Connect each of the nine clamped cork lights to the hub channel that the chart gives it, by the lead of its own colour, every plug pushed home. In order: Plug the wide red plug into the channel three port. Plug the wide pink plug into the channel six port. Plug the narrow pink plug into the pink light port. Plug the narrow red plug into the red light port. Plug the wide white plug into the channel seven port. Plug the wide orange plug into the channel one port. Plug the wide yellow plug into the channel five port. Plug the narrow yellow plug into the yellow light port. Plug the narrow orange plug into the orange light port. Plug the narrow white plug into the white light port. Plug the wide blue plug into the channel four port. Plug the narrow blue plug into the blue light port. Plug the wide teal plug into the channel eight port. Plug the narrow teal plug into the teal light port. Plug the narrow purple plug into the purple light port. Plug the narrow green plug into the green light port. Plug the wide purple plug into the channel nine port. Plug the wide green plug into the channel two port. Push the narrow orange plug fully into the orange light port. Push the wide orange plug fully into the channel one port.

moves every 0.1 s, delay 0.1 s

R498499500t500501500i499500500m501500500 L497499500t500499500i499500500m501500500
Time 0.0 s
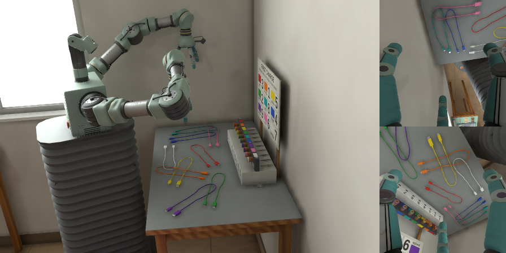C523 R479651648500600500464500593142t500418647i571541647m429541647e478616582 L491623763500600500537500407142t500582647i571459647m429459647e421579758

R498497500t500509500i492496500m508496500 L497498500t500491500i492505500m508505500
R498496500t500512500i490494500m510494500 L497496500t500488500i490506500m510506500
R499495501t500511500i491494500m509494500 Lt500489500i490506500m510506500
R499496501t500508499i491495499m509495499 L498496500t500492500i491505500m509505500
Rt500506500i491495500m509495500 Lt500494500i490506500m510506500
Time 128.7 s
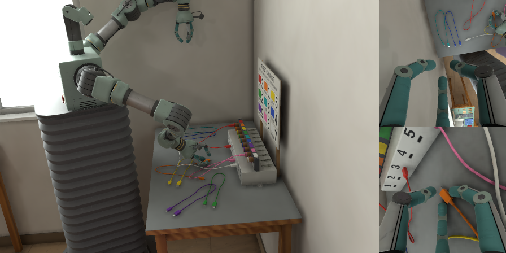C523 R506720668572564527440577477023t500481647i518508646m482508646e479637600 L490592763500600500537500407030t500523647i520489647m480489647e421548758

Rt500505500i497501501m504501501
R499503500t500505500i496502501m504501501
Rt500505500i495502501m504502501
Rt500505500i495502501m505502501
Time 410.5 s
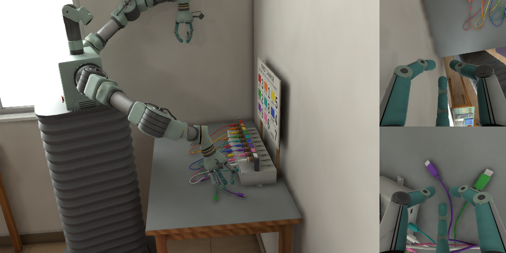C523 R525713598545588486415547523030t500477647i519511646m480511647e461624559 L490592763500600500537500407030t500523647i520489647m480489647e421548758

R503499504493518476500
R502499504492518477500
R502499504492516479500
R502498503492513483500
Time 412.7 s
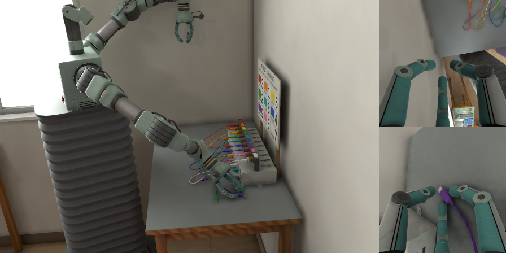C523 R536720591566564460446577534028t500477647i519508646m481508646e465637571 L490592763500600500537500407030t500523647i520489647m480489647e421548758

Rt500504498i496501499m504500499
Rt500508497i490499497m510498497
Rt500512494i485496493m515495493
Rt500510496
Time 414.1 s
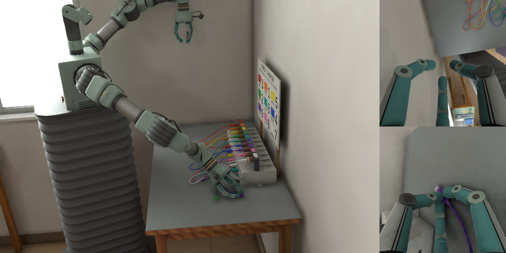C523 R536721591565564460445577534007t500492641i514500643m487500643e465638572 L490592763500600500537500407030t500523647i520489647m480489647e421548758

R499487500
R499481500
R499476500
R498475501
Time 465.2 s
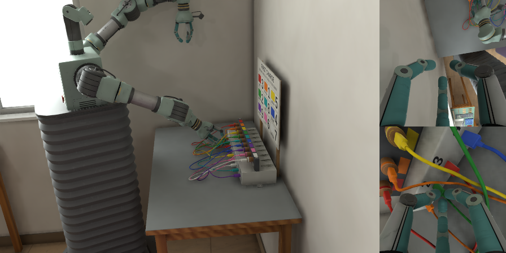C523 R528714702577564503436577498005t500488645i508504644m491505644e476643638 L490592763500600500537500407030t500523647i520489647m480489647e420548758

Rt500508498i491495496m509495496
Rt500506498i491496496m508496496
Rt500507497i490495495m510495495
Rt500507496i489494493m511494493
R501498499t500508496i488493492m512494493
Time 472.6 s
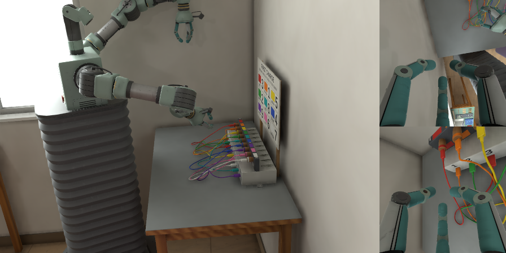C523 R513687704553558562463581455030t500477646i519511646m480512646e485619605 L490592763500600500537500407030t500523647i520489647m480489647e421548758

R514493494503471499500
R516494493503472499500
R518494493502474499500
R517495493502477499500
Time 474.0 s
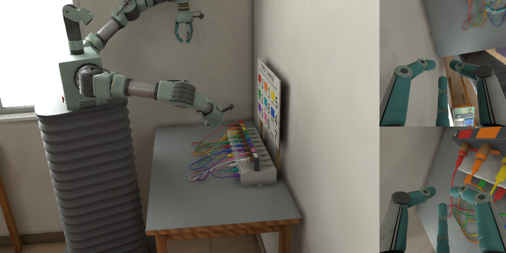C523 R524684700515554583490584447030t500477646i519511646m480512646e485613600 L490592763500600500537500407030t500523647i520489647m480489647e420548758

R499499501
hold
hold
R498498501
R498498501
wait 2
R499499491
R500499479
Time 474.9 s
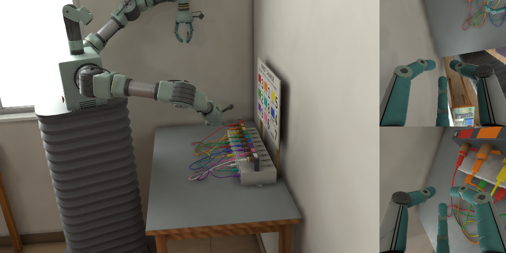C523 R523684700515554583490584447030t500477646i519511646m480512646e485613600 L490592763500600500537500407030t500523647i520489647m480489647e421548758

R501499461
R501499447
R501499438
R501499436
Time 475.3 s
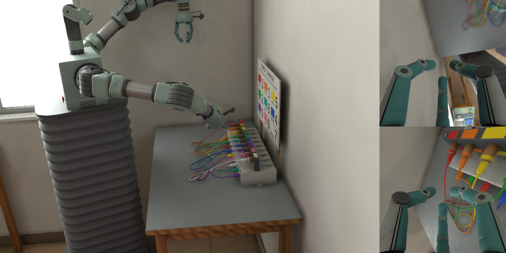C523 R524684686516554583490584447030t500477646i519511646m480512646e481613588 L490592763500600500537500407030t500523647i520489647m480489647e420548758

R501498441
R501498449
R500499461
R500499472
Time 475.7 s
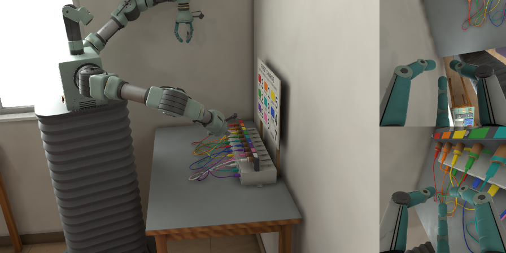C523 R525684669516554583490584447030t500477646i519511646m480512646e476613576 L490592763500600500537500407030t500523647i520489647m480489647e421548758

R499499483
hold
hold
hold
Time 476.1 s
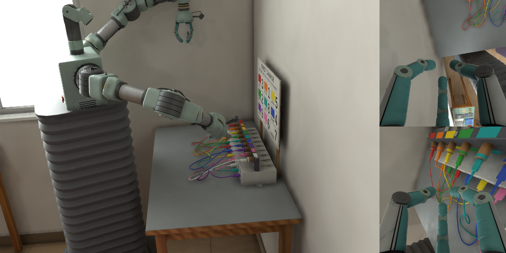C523 R525684664515554583490584447030t500477646i519511646m480512646e474613574 L490592763500600500537500407030t500523647i520489647m480489647e421548758

hold
R499498491
R500498479
R501498462e490498483
R501498448e485497477
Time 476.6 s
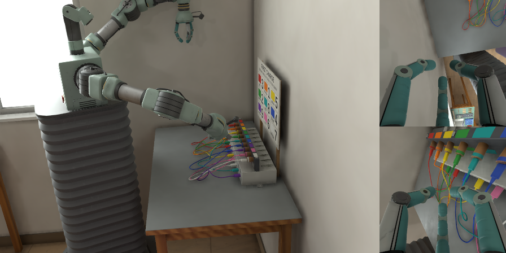C523 R525684659515554583490584447030t500477646i519511646m480512646e472612571 L490592763500600500537500407030t500523647i520489647m480489647e421548758

R501498439e482497474
R501498436e483498476
R501499441
R501499449
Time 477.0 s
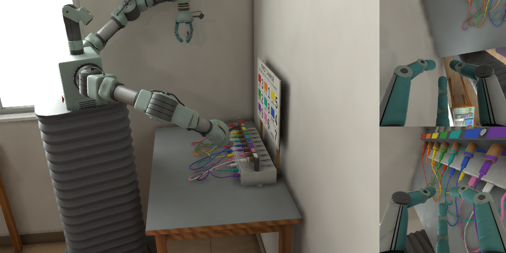C523 R526684640515554583490584447030t500477646i519511646m480512646e466611562 L490592763500600500537500407030t500523647i520489647m480489647e421548758

R501498461
R500498472
R499498484
hold
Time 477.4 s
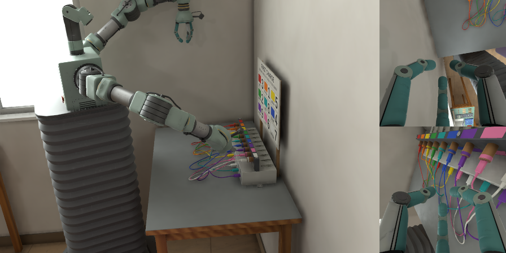C523 R526684629516554583490584447030t500477646i519511646m480512646e463611558 L490592763500600500537500407030t500523647i520489647m480489647e421548758

hold
hold
hold
R497498507500502500500
R496497514500504500500
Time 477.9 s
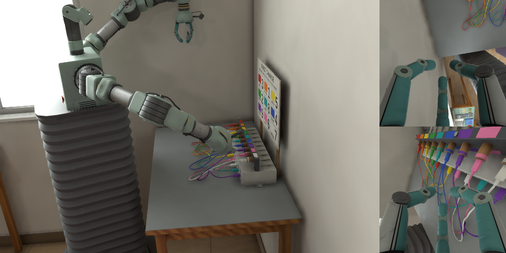C523 R526684629516554583490584447030t500477646i519511646m480512646e463611558 L490592763500600500537500407030t500523647i520489647m480489647e421548758

R494495524499507500500
R493494532499511500500
R491493539498515500500
R489492544498519500500
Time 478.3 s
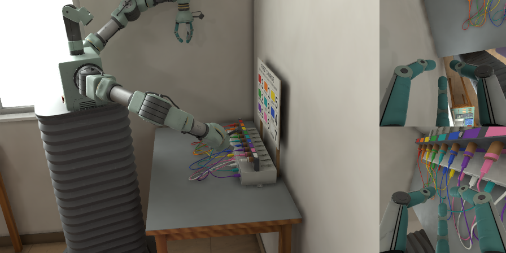C523 R525684637524555580484584447030t500477646i519511646m480512646e463610558 L490592763500600500537500407030t500523647i520489647m480489647e421548758

R489492546498522501500
R489492546498524501500
R489493546498524501500
R490493545498525501500e523501530
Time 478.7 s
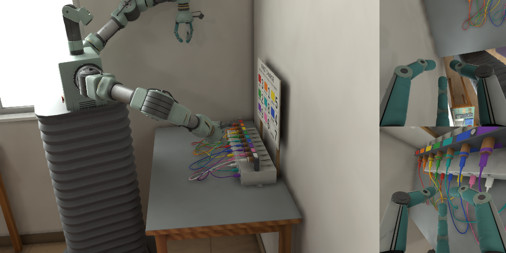C523 R523682652541557571471582451030t500477646i519511646m480512646e467607562 L490592763500600500537500407030t500523647i520489647m480489647e421548758

R490494544498525501500e525505535
R490495544498525501500
R491496546497526501500
R492497549497527501500
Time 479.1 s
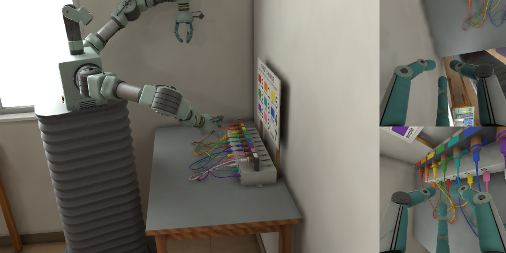C523 R521681665558559557457581460030t500477646i519511646m480512646e474609573 L490592763500600500537500407030t500523647i520489647m480489647e421548758

R494498552497529502500
R496499556498531502500
R499502562498536502500
R504506566498539502500
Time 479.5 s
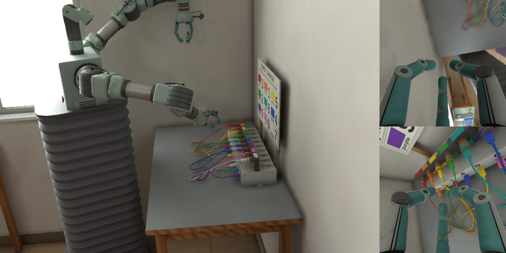C523 R521681682571562534444579475030t500477646i519511646m480512646e484615598 L490592763500600500537500407030t500523647i520489647m480489647e421548758

R510512563498537502500
R515517554498532502500
R520521538499522502500
R522522524
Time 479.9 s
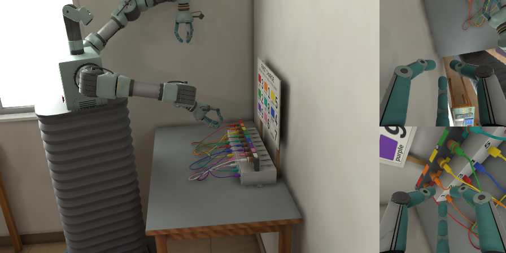C523 R525686699576564506436577495030t500477646i519511646m480512646e485623630 L490592763500600500537500407030t500523647i520489647m480489647e421548758

R521520511
R517515505
R510509501
hold
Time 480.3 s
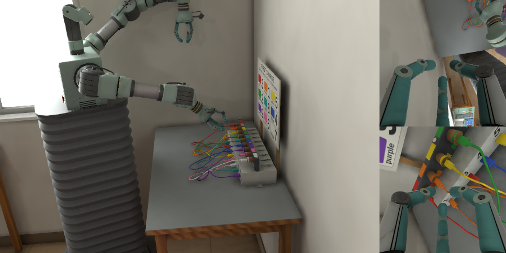C523 R531692702576565502435576498030t500477646i519511646m480512646e483627636 L490592763500600500537500407030t500523647i520489647m480489647e420548758

hold
hold
hold
hold
hold
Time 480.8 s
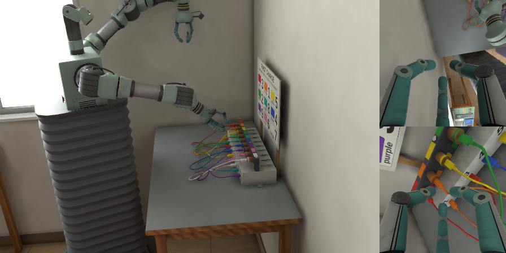C523 R532693702576565503435576498030t500477646i519511646m480512646e483627636 L490592763500600500537500407030t500523647i520489647m480489647e420548758

hold
hold
R499498498
hold
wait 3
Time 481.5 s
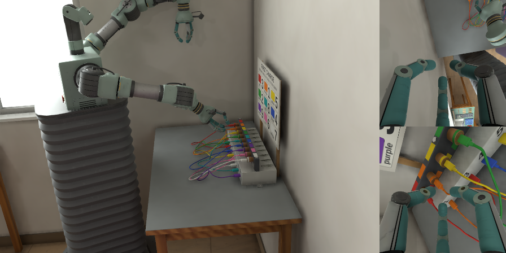C523 R532693702576565503435576498030t500477646i519511646m480512646e483627635 L490592763500600500537500407030t500523647i520489647m480489647e420548758

R504502499
R509505499500499500500
R513508499500498500500
R514508500t500504500i497498500m503498500
R510506500t500512500i490494500m510494500
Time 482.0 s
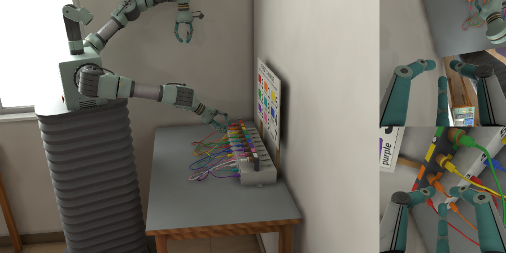C523 R535694702576565503435576497030t500477646i519511646m480512646e483628636 L490592763500600500537500407030t500523647i520489647m480489647e420548758

Rm510494500
R501500499t500502499i497498499m503498499
Rt500508496i489494494m511494494
Rt500502499i498499499m503499499
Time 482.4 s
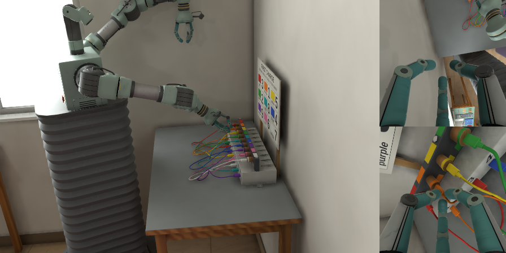C523 R537696702576565504435576497011t500486646i511507646m488507646e482628636 L490592763500600500537500407030t500523647i520489647m480489647e420548758

Rt500510497i490494495m511494495
Rt500507497i490495495m510495495
Rt500506497i491495495m509495495
Rt500499501i496499499m503499499
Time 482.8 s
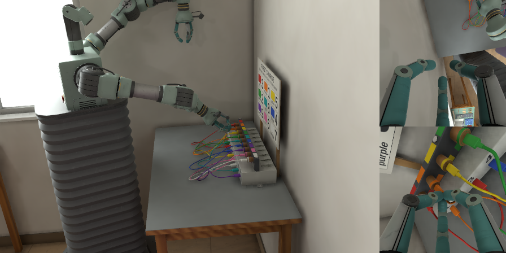C523 R537696702576565504435576497000t500495643i508503644m492503644e482628636 L490592763500600500537500407030t500523647i520489647m480489647e420548758

hold
R504498499500501499500
R509498500500502499500t500500501m505499498
R511497499t500501500
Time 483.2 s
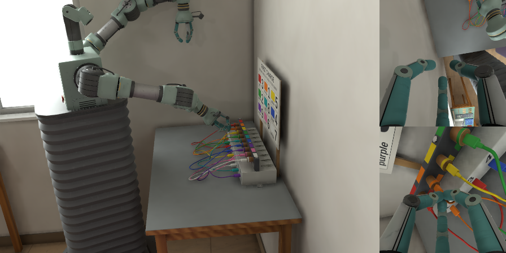C523 R537696702576565504436576497001t500493644i508504645m492504645e482628636 L490592763500600500537500407030t500523647i520489647m480489647e421548758

R512497499t500502499i494497497m506497497
R510496498i495497498m505496498
Rt500501500
R509497497
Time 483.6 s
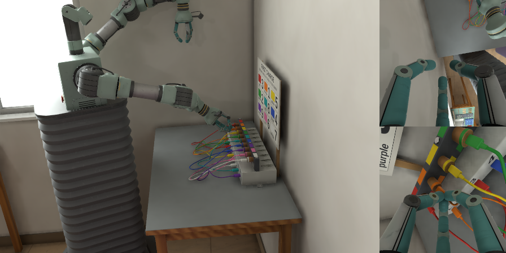C523 R539695702576565503435576497002t500494644i508507645m492507646e482628637 L489592763500600500537500407030t500523647i520489647m480489647e421548758

hold
Rt500495502i501497501m499497501
hold
Ri502496501m499496501
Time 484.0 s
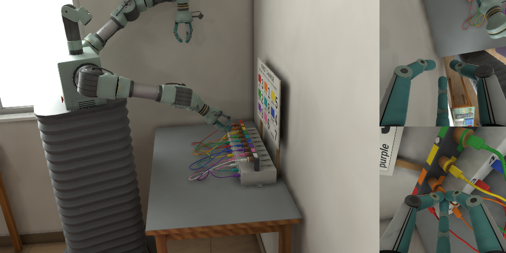C523 R539695702576565503435576497004t500493645i508508646m492508646e482628637 L489592763500600500537500407030t500523647i520489647m480489647e421549758

R508498497i502495501m499495501
R507498497i502494501m499494501
R504499498i502493500m498493500e500497505
R501501498i502493500e499500503
R499501499i502493500m498493499e499500504
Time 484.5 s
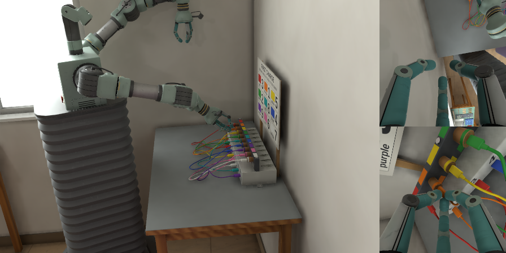C523 R538695702576565503435576497005t500490646i508506647m492507647e482627637 L490592763500600500537500407030t500523647i520489647m480489647e421549758

R499500499t500496500i506496500m494496500
Rt500487500i515502500m485502500
R500499499t500488500i517505500m483505500
Ri511507500m486507500
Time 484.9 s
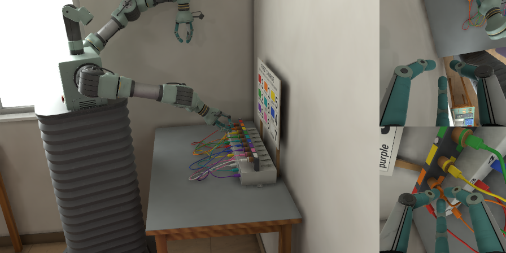C523 R539696702577564502436577498024t500480646i519505646m481505646e482627637 L490592763500600500537500407030t500523647i520489647m480489647e421548758

Ri502506500m497506500
Ri497504500m503504500
Rm505502500
hold
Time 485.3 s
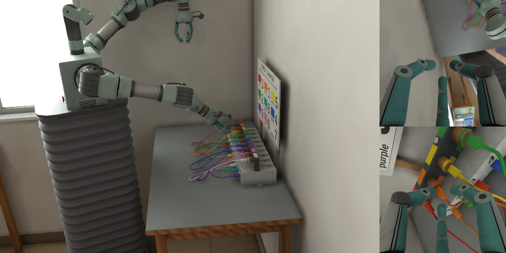C523 R538696702577564503436577498031t500477646i521511646m479512646e482627637 L490592763500600500537500407030t500523647i520489647m480489647e420548758

hold
R495494499
R491490498
R484484500
